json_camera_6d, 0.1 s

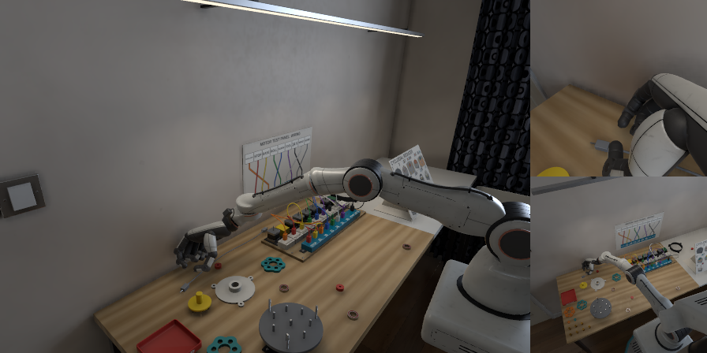R -251 315 1070, -26 92 -28, -92 -14 38, 13, tips 24 42 155, 25 91 156, 9 62 106, -14 57 94, -30 56 84. Base. Camera 717, 1 -94 -35
{"arm": {"position": [-0.251, 0.315, 1.070], "rotation": [-0.306, -0.359, -0.882, -0.915, -0.145, 0.376], "gripper": 0.013, "thumb": [0.024, 0.042, 0.155], "index": [0.025, 0.091, 0.156], "middle": [0.009, 0.062, 0.106], "ring": [-0.014, 0.057, 0.094], "little": [-0.030, 0.056, 0.084]}, "base": [0.000, 0.000, 0.000]}

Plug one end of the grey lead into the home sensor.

{"arm": {"position": [-0.252, 0.324, 1.072], "rotation": [-0.306, -0.358, -0.882, -0.916, -0.142, 0.375], "gripper": 0.013, "thumb": [0.024, 0.042, 0.155], "index": [0.025, 0.091, 0.156], "middle": [0.009, 0.062, 0.105], "ring": [-0.014, 0.057, 0.094], "little": [-0.030, 0.056, 0.084]}, "base": [0.000, 0.000, 0.000]}
